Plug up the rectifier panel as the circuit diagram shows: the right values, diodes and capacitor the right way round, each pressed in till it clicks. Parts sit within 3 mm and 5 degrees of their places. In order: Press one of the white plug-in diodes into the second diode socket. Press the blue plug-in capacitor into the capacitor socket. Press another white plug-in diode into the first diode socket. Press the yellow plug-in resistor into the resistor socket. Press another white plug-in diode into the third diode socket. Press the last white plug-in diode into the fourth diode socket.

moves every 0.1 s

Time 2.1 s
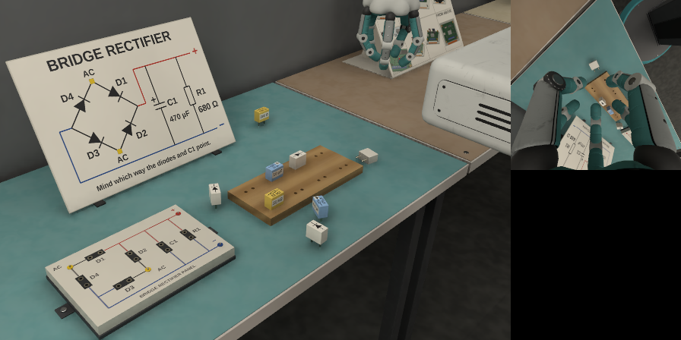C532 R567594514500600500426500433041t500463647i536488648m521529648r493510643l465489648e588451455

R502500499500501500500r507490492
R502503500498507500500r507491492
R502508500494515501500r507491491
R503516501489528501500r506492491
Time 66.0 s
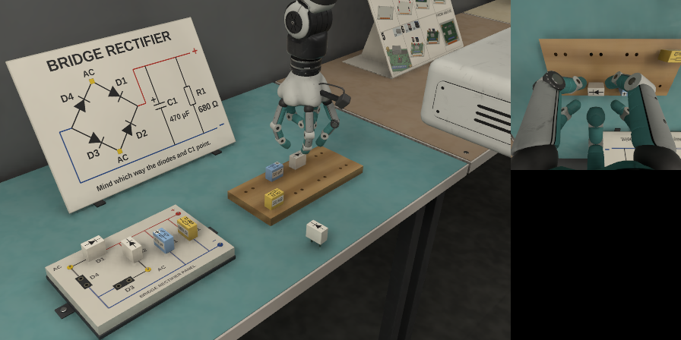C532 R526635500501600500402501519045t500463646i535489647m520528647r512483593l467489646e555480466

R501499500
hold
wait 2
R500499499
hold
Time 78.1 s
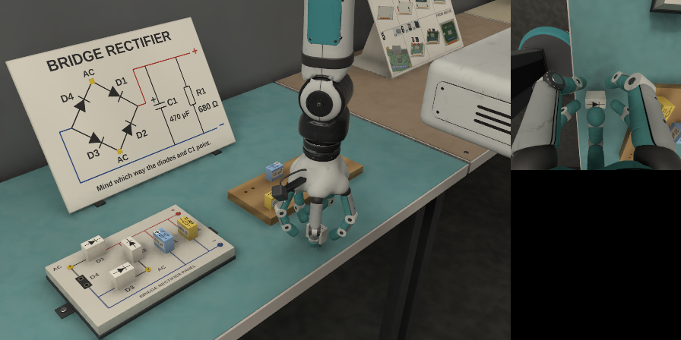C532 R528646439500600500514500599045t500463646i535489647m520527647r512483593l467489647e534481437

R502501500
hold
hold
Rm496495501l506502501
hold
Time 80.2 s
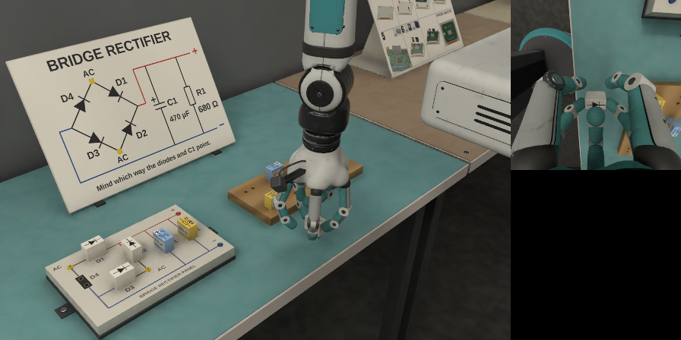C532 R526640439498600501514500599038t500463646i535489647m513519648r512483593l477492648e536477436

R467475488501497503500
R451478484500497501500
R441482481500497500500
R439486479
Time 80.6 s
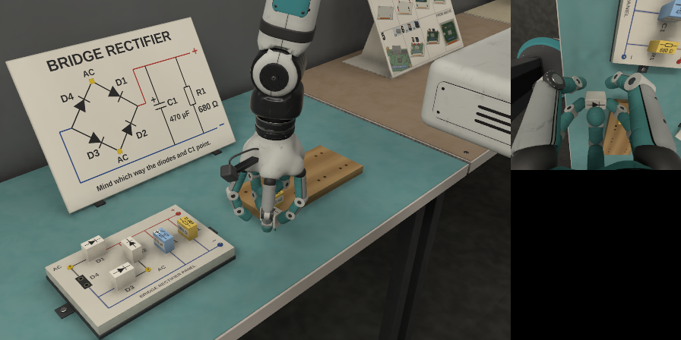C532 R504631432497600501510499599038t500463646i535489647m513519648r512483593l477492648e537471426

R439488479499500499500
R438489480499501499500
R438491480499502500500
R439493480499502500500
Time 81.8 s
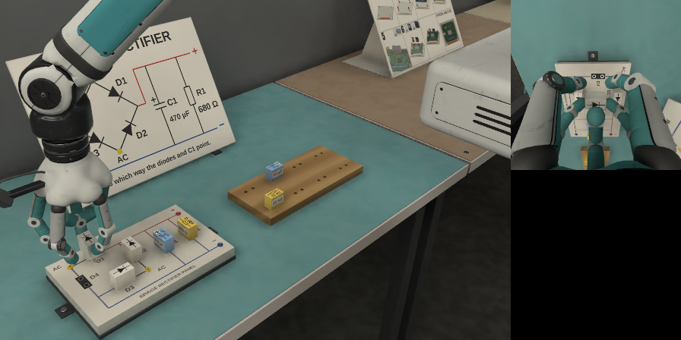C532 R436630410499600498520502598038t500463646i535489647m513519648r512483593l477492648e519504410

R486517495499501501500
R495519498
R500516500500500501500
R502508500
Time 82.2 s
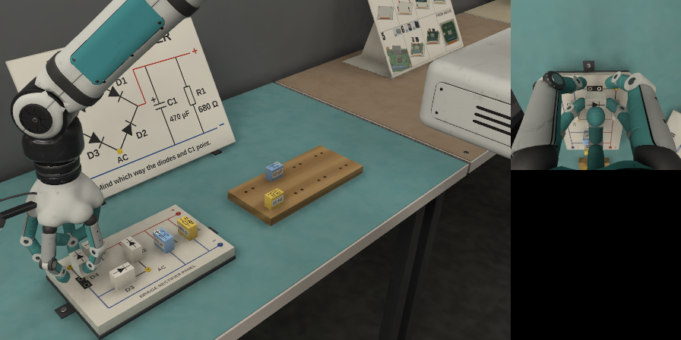C532 R434638409499600498521502598038t500463646i535489647m513519648r512483593l477492648e518515410

R501501500
hold
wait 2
R502499498500499500500
R502500497499497499500
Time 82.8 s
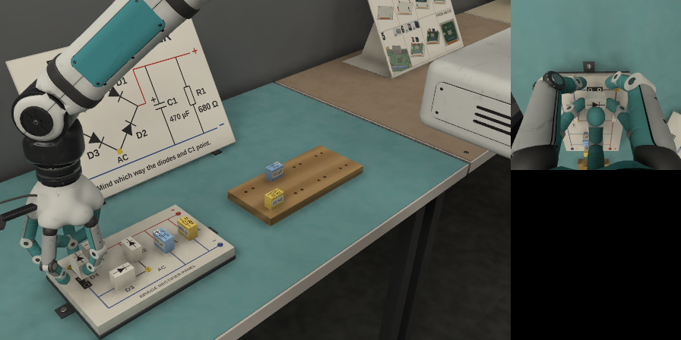C532 R434638409499600498520503598038t500463646i535489647m513519648r512483593l477492648e517515410

hold
hold
R502500500
R502501500
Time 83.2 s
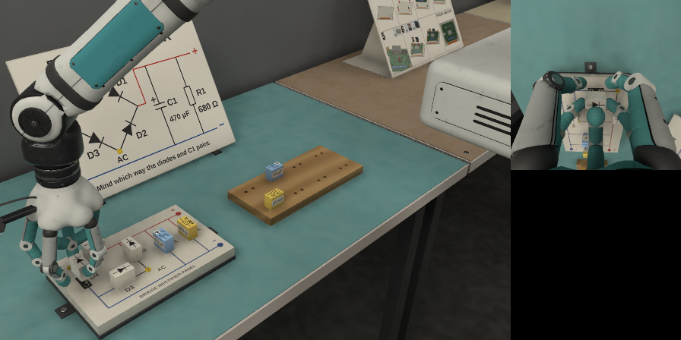C532 R434639408499600497518503598038t500463646i535489647m513519648r512483593l477492648e517516410

R502503500
R502504500
R501503500
hold
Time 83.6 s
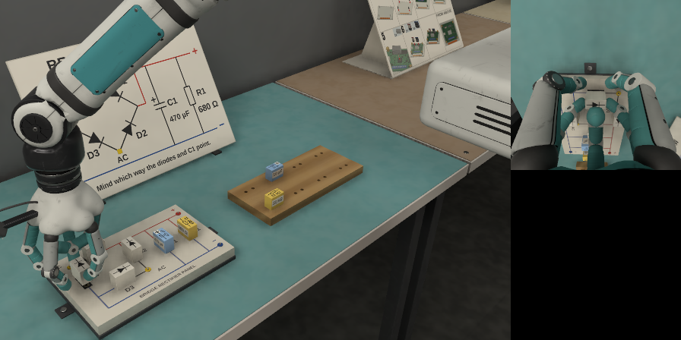C532 R433641408499600497518503598038t500463646i535489647m513519648r512483593l477492648e517518410

hold
hold
R502502500501499500500
R502506500
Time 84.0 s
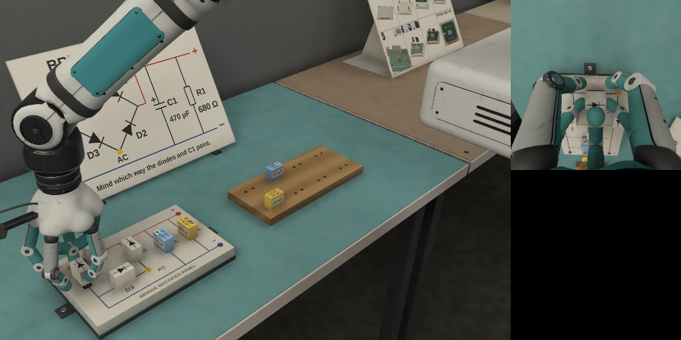C532 R434642408499600498517502598038t500463646i535489647m513519648r512483593l477492648e517519409

R502508500501499500500
R501506500
R502504500m498497498l505502498
R502503500m498495497l508504496
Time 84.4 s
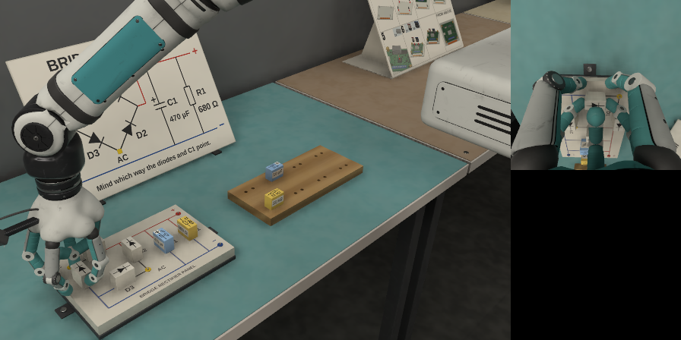C532 R434643408499600498517502599038t500463646i535489647m513519647r512483593l477492648e517521409

R502499500m497493497l511505495
R502495500m495491496l512507494
R501495500
Rm493491496l511509494
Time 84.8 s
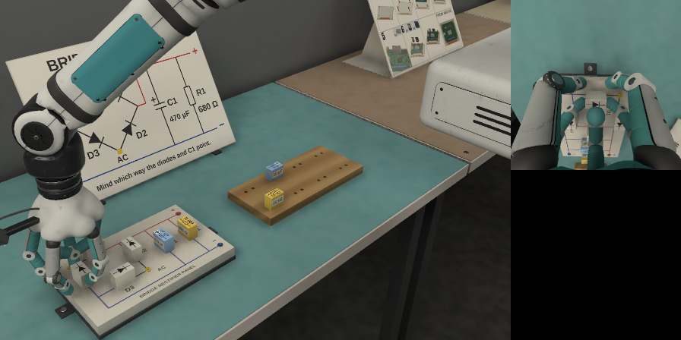C532 R434643408500600498517502599038t500463646i535489647m515518648r512483593l478492648e517520409

hold
hold
Rm504505500l494498500
Rl494498499
Rl494497499
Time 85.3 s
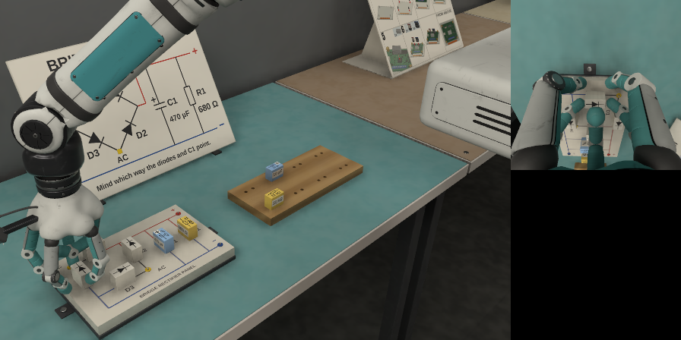C532 R433642408499600498517502599041t500463646i535489647m517522648r512483593l474491647e517520409

Rm505506500l494497499
Rm503505499l494498500
Rl496500500
hold
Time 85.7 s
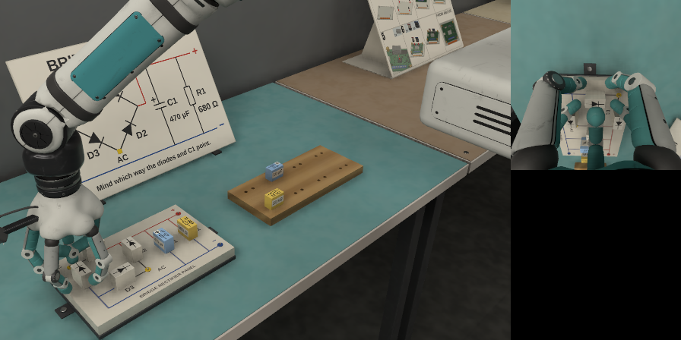C532 R433642408499600498517502599045t500463646i535489647m520527647r512483593l468489647e517520409

hold
Rm500501500
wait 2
R502489500
R502477500
R501462500
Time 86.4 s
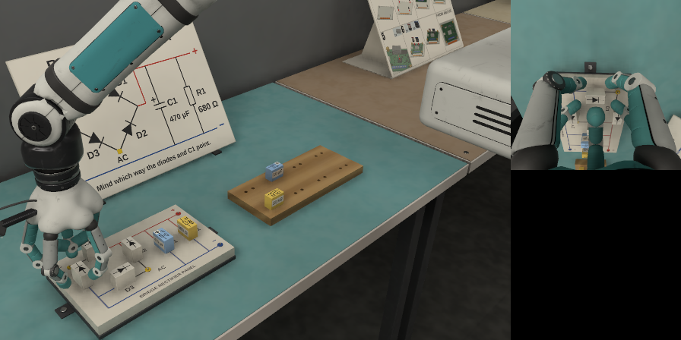C532 R433638408499600498517502599045t500463646i535489647m520528647r512483593l468489647e517515409

R502453500
R501451500
R502459500
R502476500
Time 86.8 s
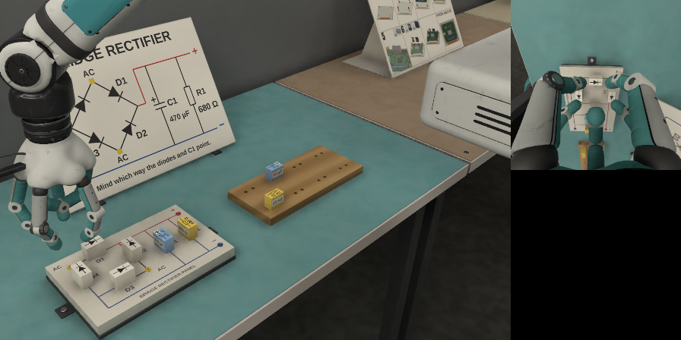C532 R434619408499600498517502599045t500463646i535489647m520528647r512483593l468489647e520501409

R502491500
hold
hold
hold
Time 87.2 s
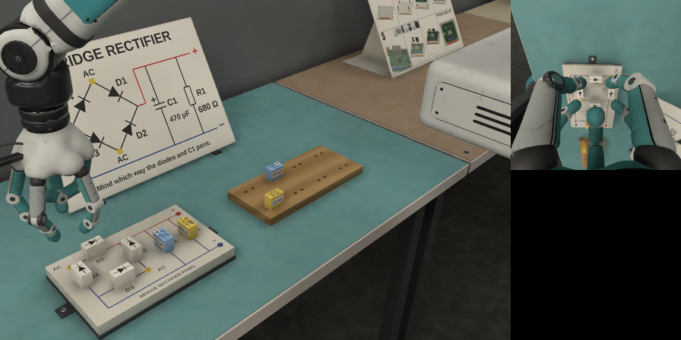C532 R434618408499600498517502599045t500463646i535489647m520528647r512483593l468489647e521499409

hold
hold
hold
hold
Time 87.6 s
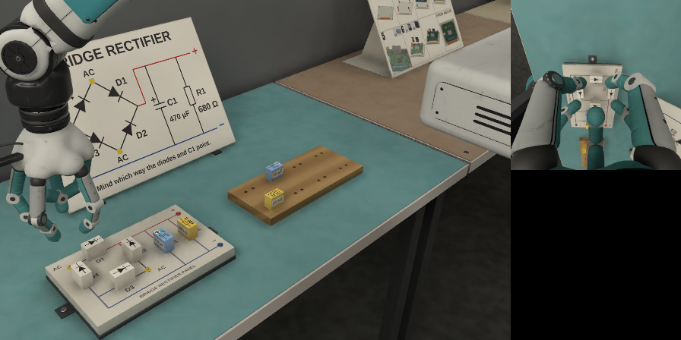C532 R434617408500600498517502599045t500463646i535489647m520528647r512483593l468489647e521499409

hold
hold
hold
hold
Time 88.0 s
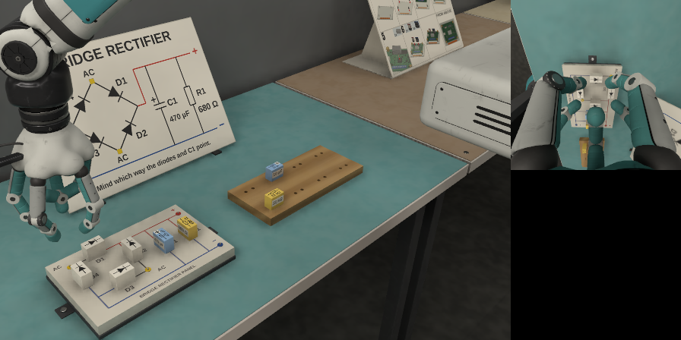C532 R434618408500600498517502599045t500463646i535489647m520528647r512483593l468489647e521500409

done
